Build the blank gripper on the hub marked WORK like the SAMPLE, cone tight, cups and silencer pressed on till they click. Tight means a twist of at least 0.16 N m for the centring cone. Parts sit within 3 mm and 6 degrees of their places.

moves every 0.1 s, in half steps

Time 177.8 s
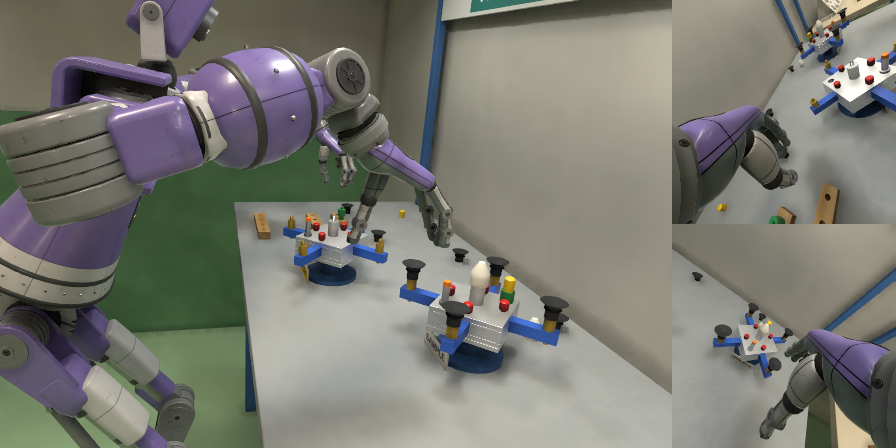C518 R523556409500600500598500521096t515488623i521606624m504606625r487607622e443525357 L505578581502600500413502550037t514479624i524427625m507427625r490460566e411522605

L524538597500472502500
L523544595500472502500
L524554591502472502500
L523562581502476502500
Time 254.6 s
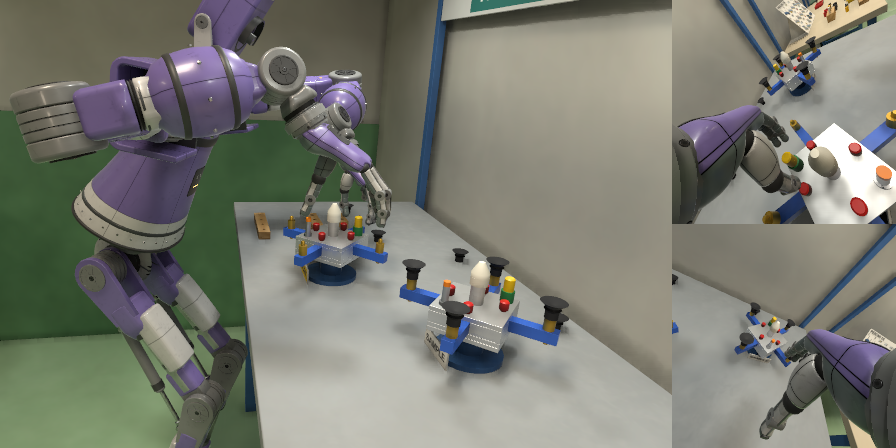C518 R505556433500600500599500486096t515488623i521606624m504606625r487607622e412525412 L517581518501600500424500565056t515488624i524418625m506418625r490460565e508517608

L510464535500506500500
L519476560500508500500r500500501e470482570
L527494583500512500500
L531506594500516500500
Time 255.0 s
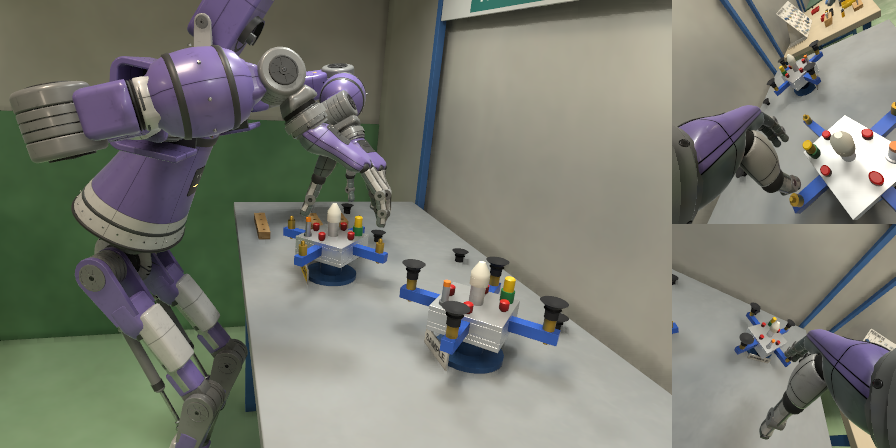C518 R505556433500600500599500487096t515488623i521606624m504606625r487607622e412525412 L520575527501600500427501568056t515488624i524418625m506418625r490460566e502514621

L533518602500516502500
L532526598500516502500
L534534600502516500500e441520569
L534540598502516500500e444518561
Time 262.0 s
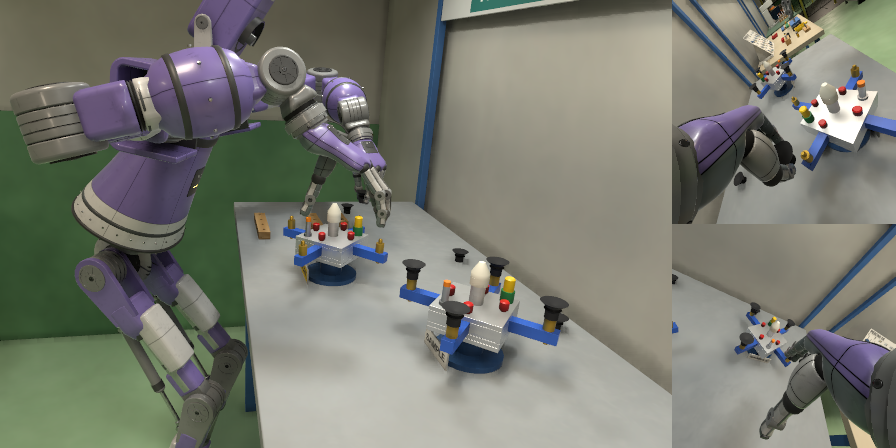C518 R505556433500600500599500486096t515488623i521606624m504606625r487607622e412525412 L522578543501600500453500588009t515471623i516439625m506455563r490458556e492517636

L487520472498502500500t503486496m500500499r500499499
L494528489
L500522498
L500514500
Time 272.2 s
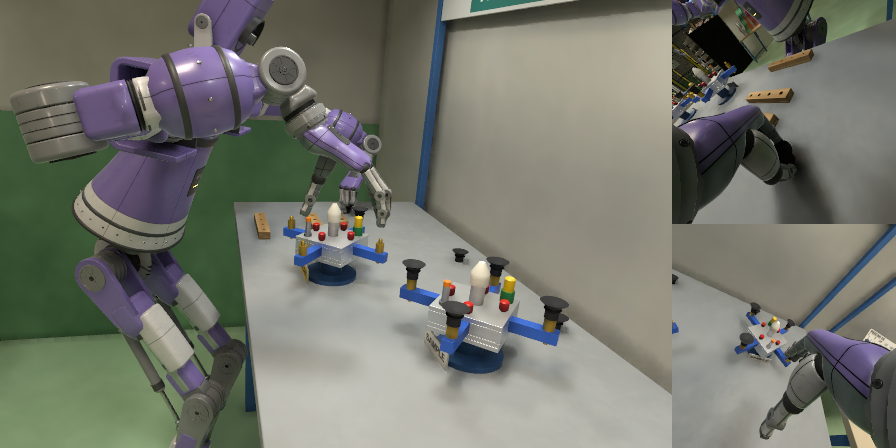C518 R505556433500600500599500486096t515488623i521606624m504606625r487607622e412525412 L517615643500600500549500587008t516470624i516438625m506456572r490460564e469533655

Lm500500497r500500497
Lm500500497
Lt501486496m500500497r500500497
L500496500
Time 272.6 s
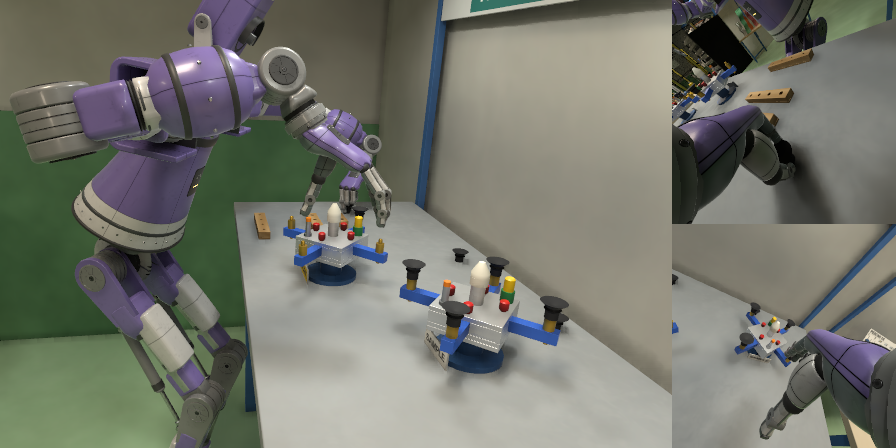C518 R505556433500600500599500486096t515488623i521606624m504606625r487607622e412525412 L517615643500600500549499587008t515469623i516438625m507456569r490460561e469533655

L500486500m500500497r500499497
L496472491500502500500
L491462473500504500500m500500497r500499498
L483454450500506500500
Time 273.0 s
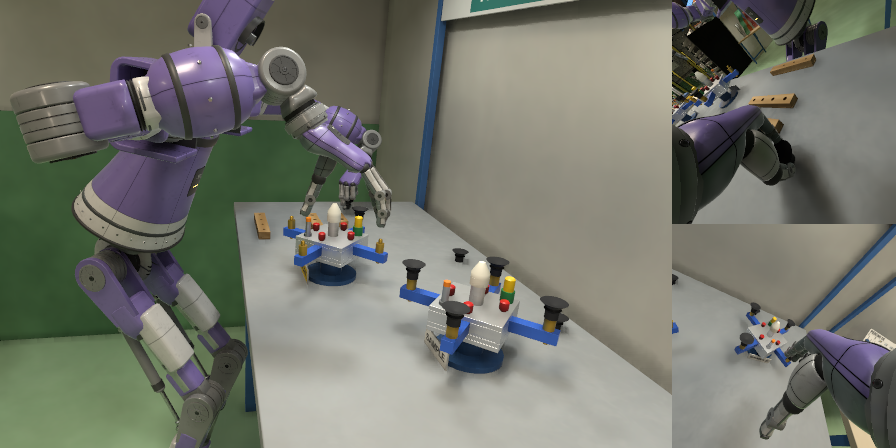C518 R505556433500600500599500486096t515488623i521606624m504606625r487607622e412525412 L517611641501600500550499587008t515469623i516438625m507456566r490459558e466532656

L475454429500508502500m500499498r500499499
L470454414500510502500
L467456406498510500500
L466458402498510500500m500500499r500499499
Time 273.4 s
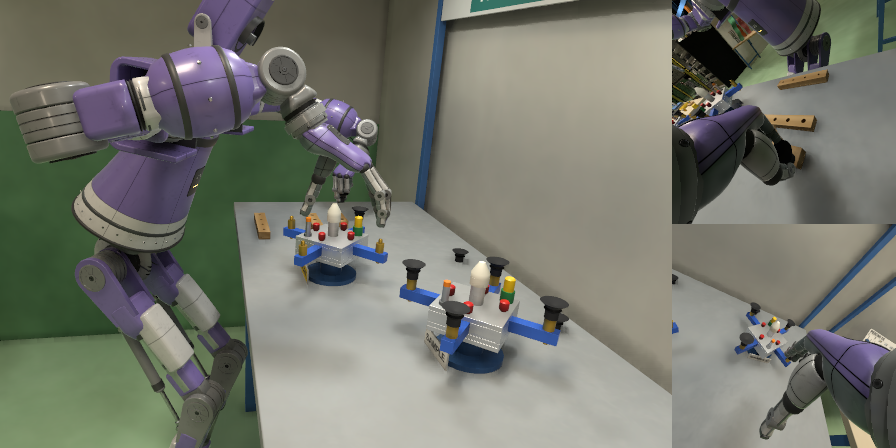C518 R505556433500600500599500486096t515488623i521606624m504606625r487607622e412525412 L511601626500600501555499583008t515469623i516438625m507455563r490458557e461530658

L469462404498510500500
L466464402498512502500e514488498
L466466400498512502500
L467466398498512500500
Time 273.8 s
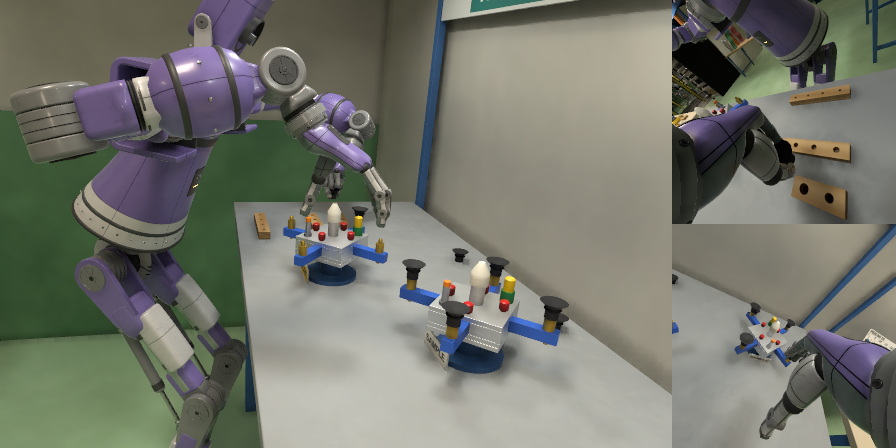C518 R505556433500600500599500486096t515488623i521606624m504606625r487607622e412525412 L503592602500600501563499578008t515469623i516438625m507455563r490457556e463528658

L466468399498512500500
L466470399498512502500
L466472399498512502500e556486472
L466474400498510500500e559480465
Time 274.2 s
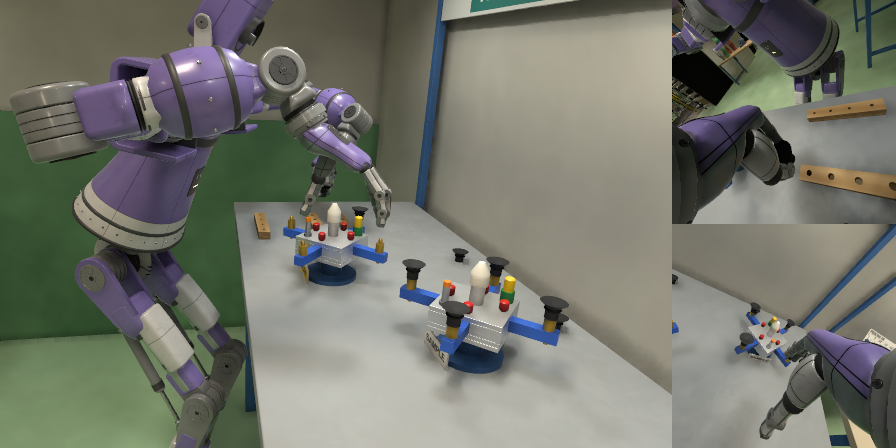C518 R505556433500600500599500486096t515488623i521606624m504606625r487607622e412525412 L496585581500600501569499572008t515469623i516438625m507455562r490457556e473526653

L466474400498510500500e567480453
L466476399498512500500e572480446
L465478397498512500500e575482434
L467480396498512500500e574480426
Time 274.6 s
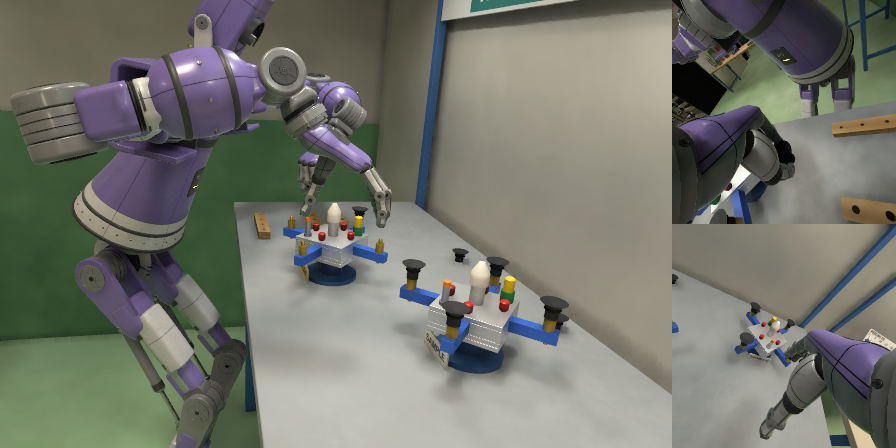C518 R505556433500600500599500486096t515488623i521606624m504606625r487607622e412525412 L488580559500600501575499566008t515469623i516438625m507455562r490457556e488521641

L467484394498512502500e575482411
L467490398498512502500e568484404
L469494406498510500500e556490407
L476504423496508501500e541494422
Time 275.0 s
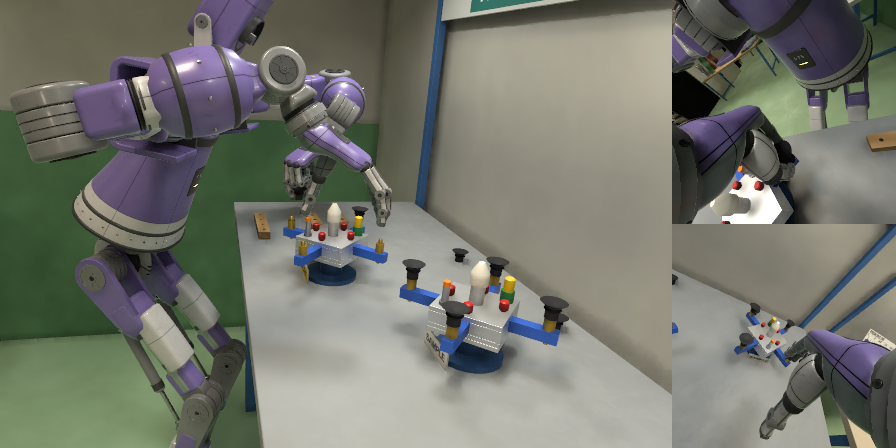C518 R505556433500600500599500486096t515488623i521606624m504606625r487607622e412525412 L481577538500600501581499559008t515469623i516438625m507455562r490457556e502517622

L483520448e527506444
L493524471498502500500e515510471
L498526488e508516486
L500520498
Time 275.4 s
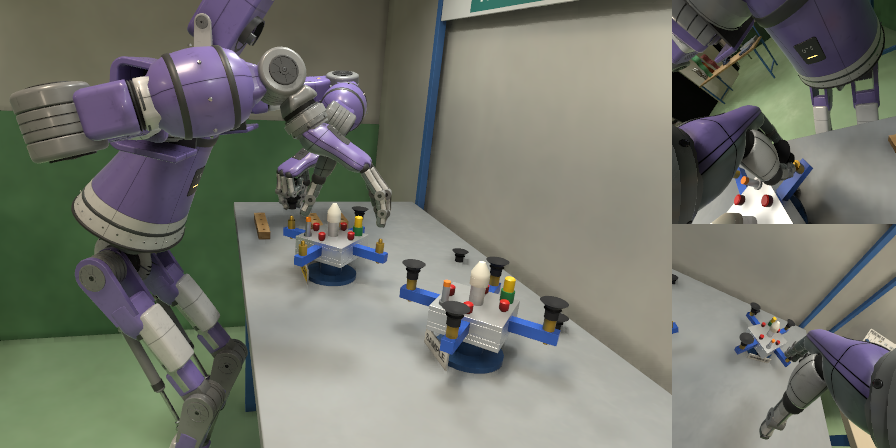C518 R505556433500600500599500487096t515488623i521606624m504606625r487607622e412525412 L479582531500600501582500557007t515469623i516438625m507455562r490457556e506519613

hold
hold
hold
L502500500493500497500
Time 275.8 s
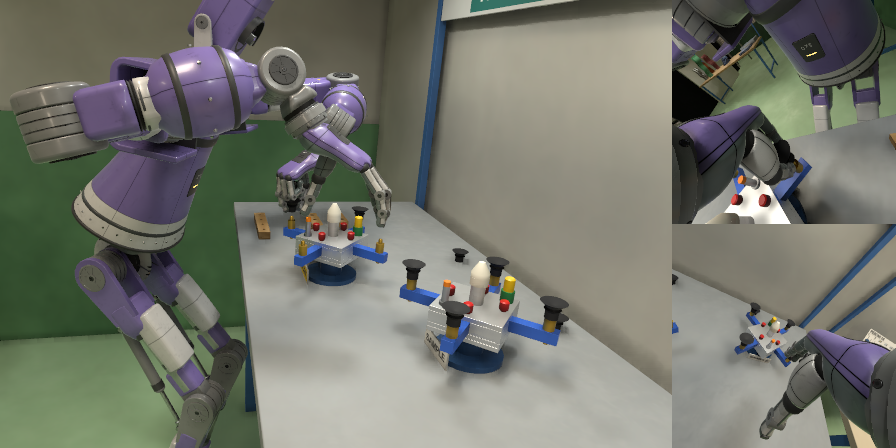C518 R505556433500600500599500486096t515488623i521606624m504606625r487607622e412525412 L479583531500600500582500557007t515469623i516438625m507455562r490457556e506520613

L502502500484500493500
L500504502482500493500
L500506502
L502506500
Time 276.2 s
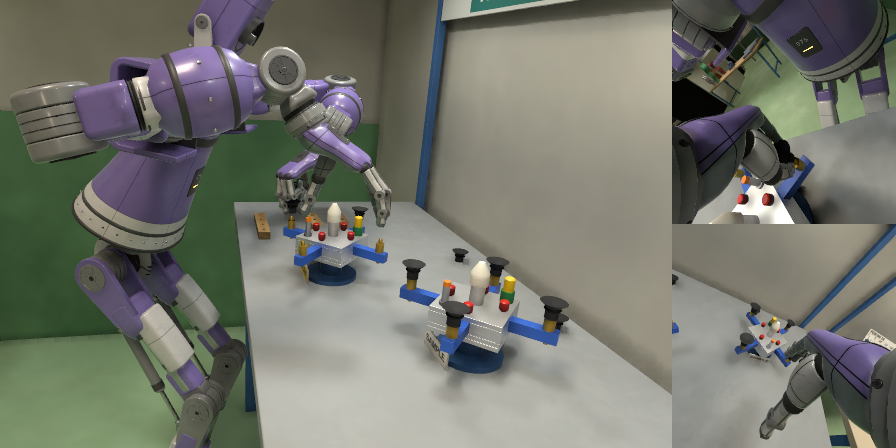C518 R505556433500600500599500486096t515488623i521606624m504606625r487607622e412525412 L479584531503600491582502557007t515469623i516438625m507455562r490457556e505522618

L502508498
L500508500t502487497i502515495
L500508500
L500506500
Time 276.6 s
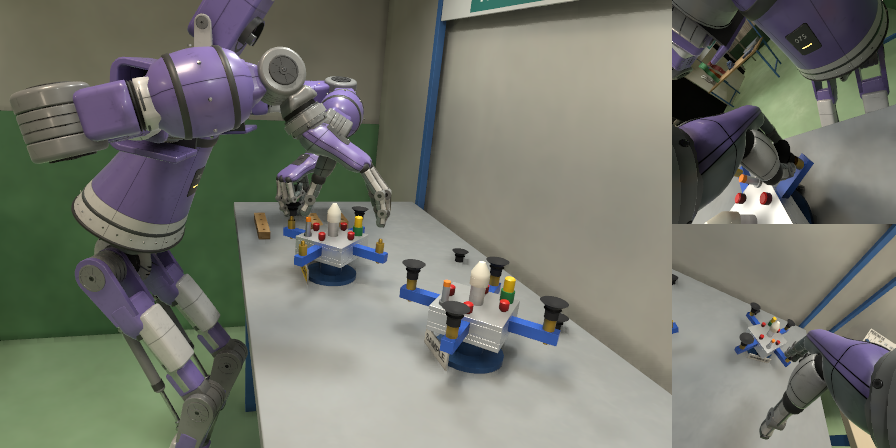C518 R505556433500600500599500486096t515488623i521606624m504606625r487607622e412525412 L479586531503600491582502557007t516469623i515439625m507455562r490457556e505523618

L500508498
L500508498
L500508498
L500508498
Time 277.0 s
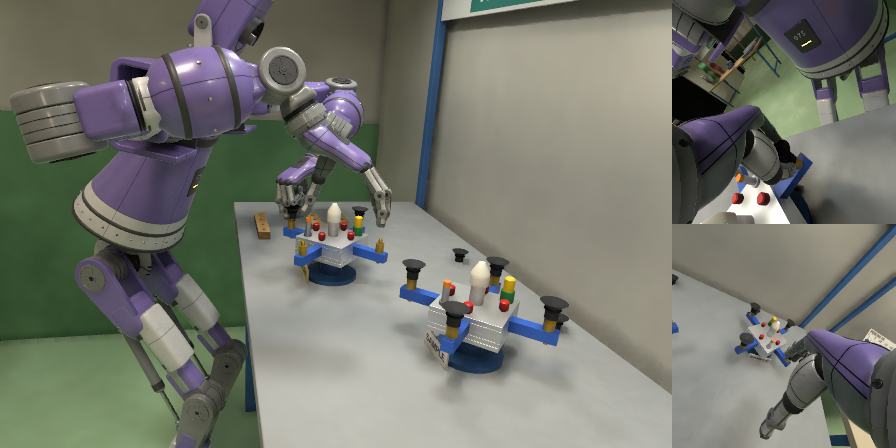C518 R505556433500600500599500486096t515488623i521606624m504606625r487607622e412525412 L479587530503600491582502557007t516469623i516439624m507455562r490457556e505524617

L502508500
L502506500
L500506500
L500506500
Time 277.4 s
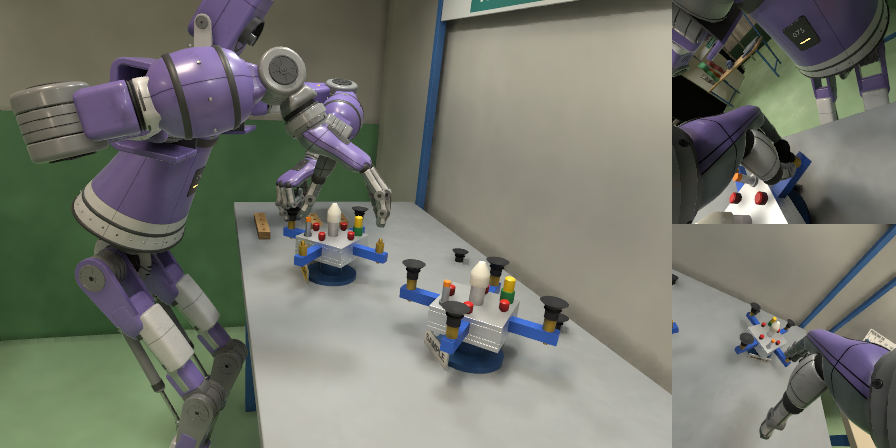C518 R505556433500600500599500487096t515488623i521606624m504606625r487607622e412525412 L479588530503600491582502557007t516469623i516439624m507455562r490457556e505524617

hold
hold
hold
L500500500
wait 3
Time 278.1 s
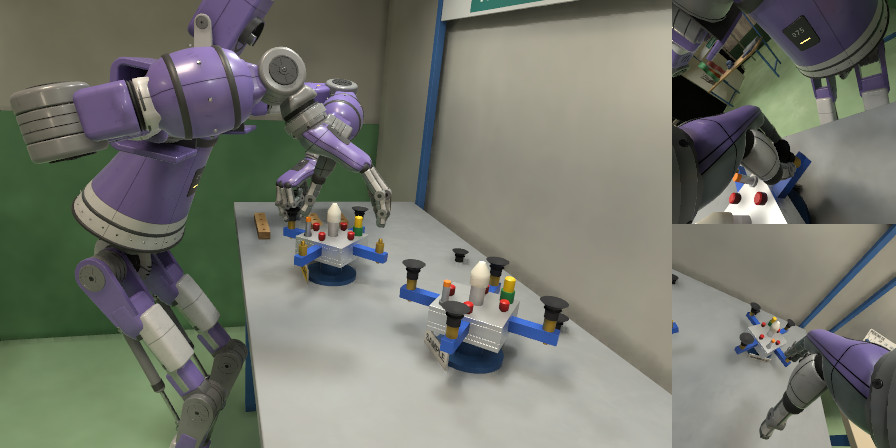C518 R505556433500600500599500486096t515488623i521606624m504606625r487607622e412525412 L479589530503600491582502557009t516470624i515438625m507455562r490457556e505525617

Lt500492498i501509498
Lt500499500i500502500
Lt500501500i500499500
Lt500501500i500499500
Lt500501500i500499500
Lt500502500i500498500
Lt500508500i500491500m500501503r500501503
Lt500514500i500484500m500501504r500501505
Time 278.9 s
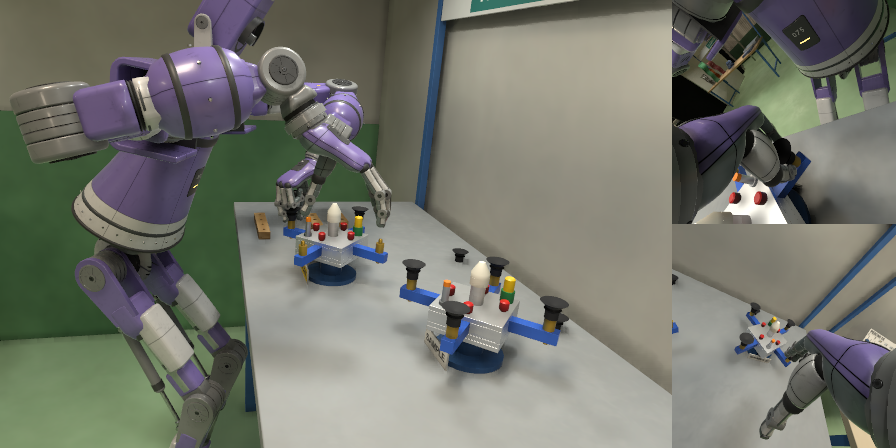C518 R505556433500600500599500486096t515488623i521606624m504606625r487607622e412525412 L479589530503600491582502557015t516474624i515433625m507456563r490457556e505525617

Lt499514500i500483500m500500506r500501505
Li500491500m500500506r500501505
Lm499500506r500501505
Lm499500505r500501504
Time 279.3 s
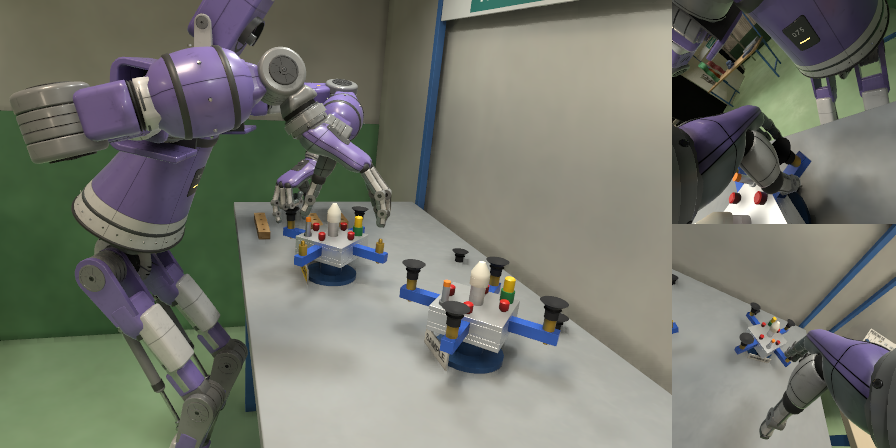C518 R505556433500600500599500486096t515488623i521606624m504606625r487607622e412525412 L479589530503600491582502557036t515488624i515418625m506456571r490459564e505525617

Lm500500503
hold
L500496500
L500488500
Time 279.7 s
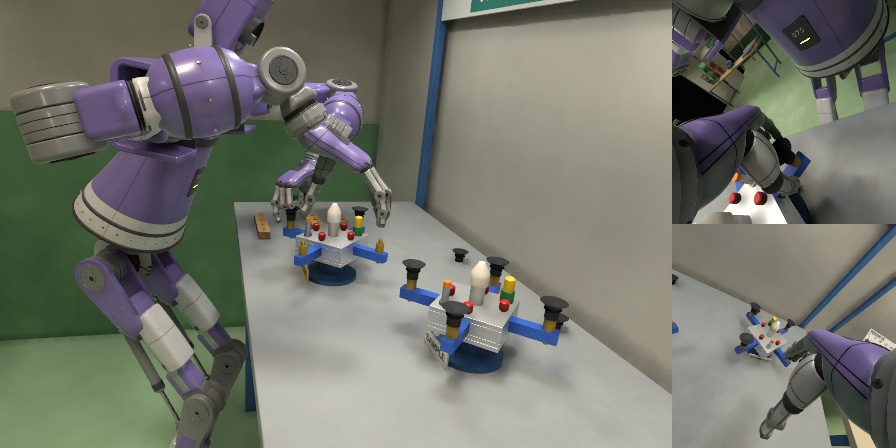C518 R505556433500600500599500486096t515488623i521606624m504606625r487607622e412525412 L479589530503600491582502557036t515488624i515418625m506456574r490459566e505525617

L500472502
L501452504
L509440506500496500500
L530442507500484500500e484464525
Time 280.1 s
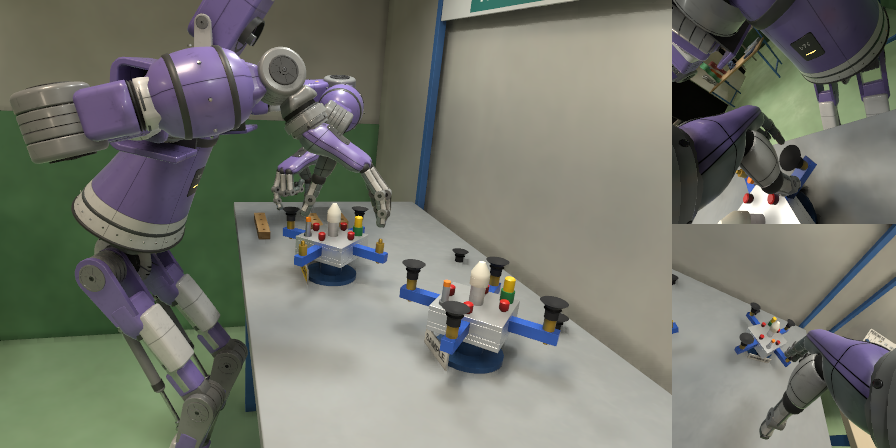C518 R505556433500600500599500487096t515488623i521606624m504606625r487607622e412525412 L479581531504600491582502557036t515488624i515418625m506456574r490459566e504521619

L557454510502470500500
L586466513502454502500
L604482516503442504500
L615494518502438502500e479492532
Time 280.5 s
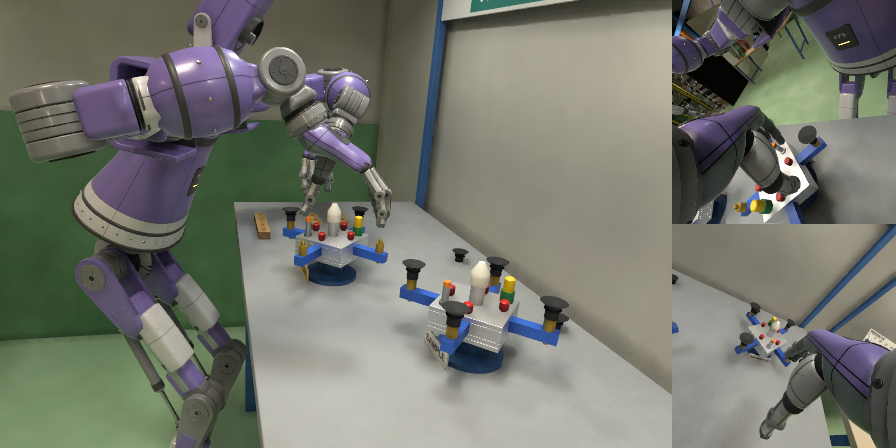C518 R505556433500600500599500486096t515488623i521606624m504606625r487607622e412525412 L493572533505600493564502577036t515488624i515418625m506456574r490459566e499517626

L617504518502438502500e485490521
L619510517502436502500e492492512
L617516516502436502500e498494502
L621520517502436500500e503496495
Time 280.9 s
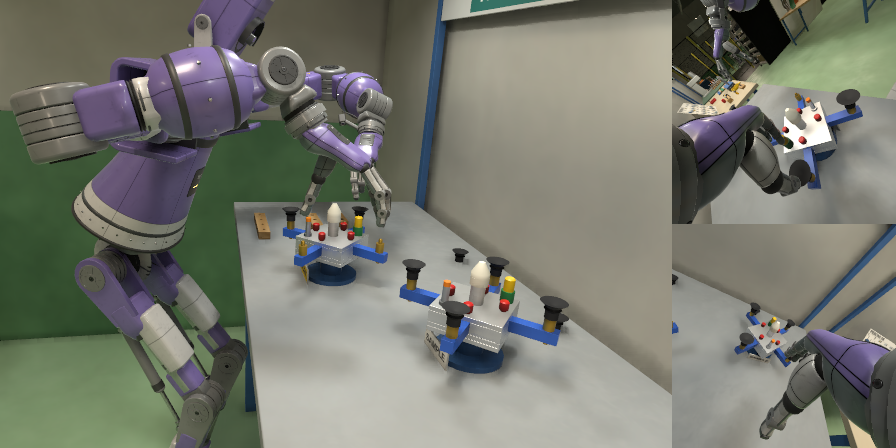C518 R505556433500600500599500486096t515488623i521606624m504606625r487607622e412525412 L521573538504600498517502599036t515488624i515418625m506456574r490459566e497515629

L621524517502436500500e510496486
L619530517500436502500e515496479
L619534515500438502500
L621538517500436500500
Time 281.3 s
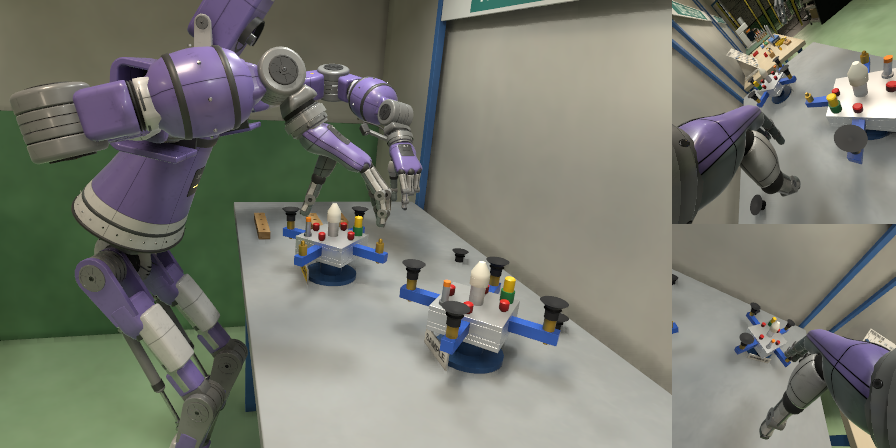C518 R505556433500600500599500486096t515488623i521606624m504606625r487607622e412525412 L547579541503600500471501596036t515488624i515418625m506456574r490459566e500515625

L619542515500436500500
L619548515500436500500e530508442
L614556514500438500500e534512429
L606562513500444500500e530524428
